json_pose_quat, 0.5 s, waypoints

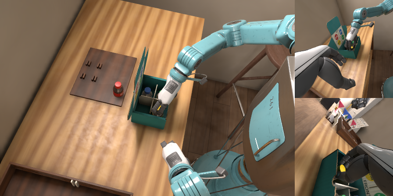R 464 -77 75, 20 9 -97, 42 89 17, 22, tips 15 27 124, 21 64 126, 3 65 125. L 394 156 203, -26 -22 -94, -65 76 0, 57, tips 15 -11 125, 21 -83 126, 4 -83 125. Base. Camera 506 438 997, 1 -51 -86, -99 -15 7
{"right": {"position": [0.464, -0.077, 0.075], "rotation": [0.090, 0.224, 0.968, 0.069], "gripper": 0.022, "thumb": [0.015, 0.027, 0.124], "index": [0.021, 0.064, 0.126], "middle": [0.003, 0.065, 0.125]}, "left": {"position": [0.394, 0.156, 0.203], "rotation": [0.163, 0.339, -0.925, 0.059], "gripper": 0.057, "thumb": [0.015, -0.011, 0.125], "index": [0.021, -0.083, 0.126], "middle": [0.004, -0.083, 0.125]}, "base": [0.000, 0.000, 0.000]}

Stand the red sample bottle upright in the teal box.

{"right": {"position": [0.464, -0.078, 0.076], "gripper": 0.029, "thumb": [0.015, 0.025, 0.124], "index": [0.021, 0.069, 0.126], "middle": [0.003, 0.068, 0.125]}, "left": {"thumb": [0.015, -0.010, 0.125], "middle": [0.004, -0.082, 0.125]}}
